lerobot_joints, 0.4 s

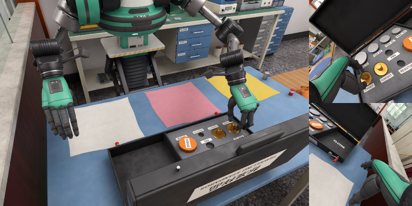R joints -6 35 20 131 38 -86 9, 409 -347 129, 0 1 -100, 100 0 0, 96, tips 15 -12 123, 21 106 124, 4 106 125, -13 107 122, -28 104 102. L joints 50 41 -55 97 31 -69 48, 572 172 66, 0 0 -100, -100 0 0, 29, tips 15 -24 124, 24 -68 125, 6 -68 125, -10 -41 61, -21 -40 55. Torso joints 281. Base. Camera 925 -301 546, -72 33 -61, 41 91 1
{"right_j1.pos": -6.0, "right_j2.pos": 34.8, "right_j3.pos": 20.2, "right_j4.pos": 130.6, "right_j5.pos": 38.3, "right_j6.pos": -85.8, "right_j7.pos": 9.3, "right_grip.pos": 100, "right_thumb_x.pos": 15.0, "right_thumb_y.pos": -12.0, "right_thumb_z.pos": 123.1, "right_index_x.pos": 21.1, "right_index_y.pos": 105.7, "right_index_z.pos": 124.2, "right_middle_x.pos": 4.0, "right_middle_y.pos": 106.3, "right_middle_z.pos": 125.3, "right_ring_x.pos": -12.5, "right_ring_y.pos": 106.7, "right_ring_z.pos": 121.6, "right_little_x.pos": -28.2, "right_little_y.pos": 104.4, "right_little_z.pos": 102.2, "left_j1.pos": 49.7, "left_j2.pos": 41.4, "left_j3.pos": -54.6, "left_j4.pos": 97.2, "left_j5.pos": 31.4, "left_j6.pos": -68.7, "left_j7.pos": 47.7, "left_grip.pos": 30, "left_thumb_x.pos": 15.0, "left_thumb_y.pos": -24.5, "left_thumb_z.pos": 124.4, "left_index_x.pos": 23.7, "left_index_y.pos": -68.1, "left_index_z.pos": 125.5, "left_middle_x.pos": 5.7, "left_middle_y.pos": -67.9, "left_middle_z.pos": 125.3, "left_ring_x.pos": -9.8, "left_ring_y.pos": -41.1, "left_ring_z.pos": 61.4, "left_little_x.pos": -21.5, "left_little_y.pos": -39.6, "left_little_z.pos": 55.3, "t1.pos": 280.9, "forward.pos": 0.0, "left.pos": 0.0, "turn_left.pos": 0.0}

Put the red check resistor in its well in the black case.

{"right_j1.pos": -6.1, "right_j2.pos": 34.8, "right_j3.pos": 20.2, "right_j4.pos": 130.7, "right_j5.pos": 38.3, "right_j6.pos": -85.9, "right_j7.pos": 9.3, "right_grip.pos": 100, "right_thumb_x.pos": 14.9, "right_thumb_y.pos": -12.0, "right_thumb_z.pos": 123.1, "right_index_x.pos": 21.1, "right_index_y.pos": 105.6, "right_index_z.pos": 124.3, "right_middle_x.pos": 3.9, "right_middle_y.pos": 106.3, "right_middle_z.pos": 125.3, "right_ring_x.pos": -12.6, "right_ring_y.pos": 106.7, "right_ring_z.pos": 121.6, "right_little_x.pos": -28.2, "right_little_y.pos": 104.3, "right_little_z.pos": 102.2, "left_j1.pos": 50.2, "left_j2.pos": 45.3, "left_j3.pos": -51.9, "left_j4.pos": 101.8, "left_j5.pos": 34.6, "left_j6.pos": -71.8, "left_j7.pos": 47.1, "left_grip.pos": 30, "left_thumb_x.pos": 15.1, "left_thumb_y.pos": -24.5, "left_thumb_z.pos": 124.4, "left_index_x.pos": 23.7, "left_index_y.pos": -68.5, "left_index_z.pos": 125.0, "left_middle_x.pos": 6.7, "left_middle_y.pos": -68.6, "left_middle_z.pos": 125.2, "left_ring_x.pos": -9.9, "left_ring_y.pos": -40.5, "left_ring_z.pos": 65.6, "left_little_x.pos": -21.5, "left_little_y.pos": -39.4, "left_little_z.pos": 58.2, "t1.pos": 280.7, "forward.pos": 0.0, "left.pos": 0.0, "turn_left.pos": 0.0}
